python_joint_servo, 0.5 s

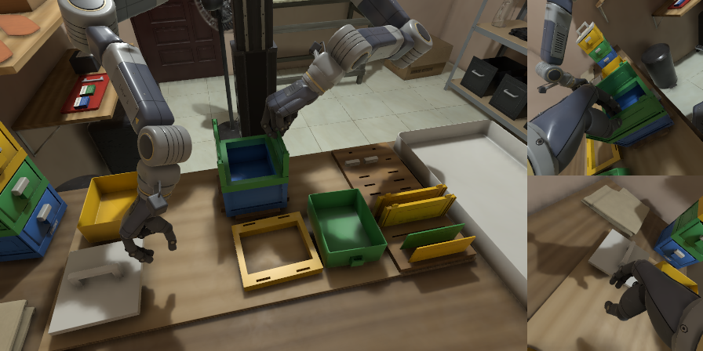R joints 30 80 -114 51 68 -67 122, 629 -326 105, 15 22 -97, 9 -98 -20, 34, tips 15 22 124, 24 71 126, 6 71 126, -10 40 66, -21 39 59. L joints 32 54 -78 94 81 -66 -39, 419 -30 206, 0 -13 -99, 0 99 -13, 1, tips 14 -39 123, 24 -55 125, 6 -55 124, -10 -43 56, -21 -42 51. Torso joints 703. Base. Camera 980 -164 627, -70 12 -70, 19 98 -2
right.servo_j([0.532, 1.391, -1.996, 0.889, 1.191, -1.168, 2.135])
right.gripper.move(0.034)
right.move_thumb(0.015, 0.022, 0.124)
right.move_index(0.024, 0.071, 0.126)
right.move_middle(0.006, 0.071, 0.126)
right.move_ring(-0.010, 0.040, 0.066)
right.move_little(-0.021, 0.039, 0.059)
left.servo_j([0.564, 0.950, -1.369, 1.639, 1.416, -1.144, -0.679])
left.gripper.move(0.001)
left.move_thumb(0.014, -0.039, 0.123)
left.move_index(0.024, -0.055, 0.125)
left.move_middle(0.006, -0.055, 0.124)
left.move_ring(-0.010, -0.043, 0.056)
left.move_little(-0.021, -0.042, 0.051)
torso.move(0.703)
base.move(0.000, 0.000, 0.000)

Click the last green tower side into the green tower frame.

right.servo_j([0.522, 1.386, -1.994, 0.867, 1.196, -1.165, 2.122])
right.move_little(-0.022, 0.039, 0.059)
left.servo_j([0.565, 0.932, -1.404, 1.602, 1.414, -1.116, -0.718])
left.gripper.move(0.000)
left.move_thumb(0.022, -0.082, 0.095)
left.move_index(0.018, -0.032, 0.113)
left.move_middle(0.004, -0.035, 0.112)
left.move_little(-0.021, -0.042, 0.052)
